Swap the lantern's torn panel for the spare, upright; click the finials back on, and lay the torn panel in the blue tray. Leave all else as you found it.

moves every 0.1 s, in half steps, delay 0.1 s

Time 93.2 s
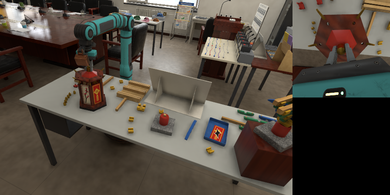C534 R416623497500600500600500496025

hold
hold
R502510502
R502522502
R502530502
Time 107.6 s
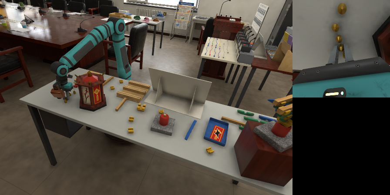C534 R368684501500600500600500495017

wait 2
R502470502
R502440502500498500500
R502402502500490500500
R504380502500480500500
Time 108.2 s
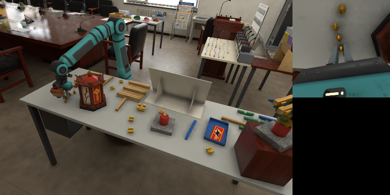C534 R368680501500600500600500495017

R508366502500472500500
R516362500500470500500
R528364497500470500500
R541368496500470500500
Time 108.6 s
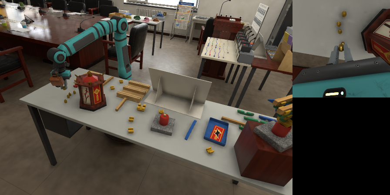C534 R369659501500600500600500510017

R557376494500470500500
R573384493500470500500
R591398489500470500500
R601410488501470498500
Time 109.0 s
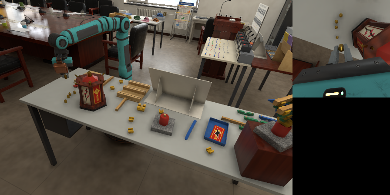C534 R378637500500600500596501528017

R615426486501470498500
R622440485501470498500
R630454484500470500500
R633464484500470500500
